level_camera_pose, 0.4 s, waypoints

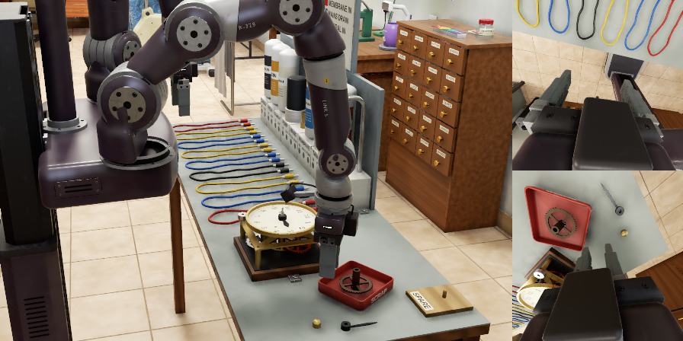R 142 619 1036, -1 100 1, -29 1 -96, 28. L -196 476 1610, 0 100 -1, 29 -1 -96, 94. Base. Camera 711, 0 38 93, 100 -1 0
R536655509499600501471501404028 L451619652500600499529499404094 B500500500

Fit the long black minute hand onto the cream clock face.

R543662492500600500524500403028
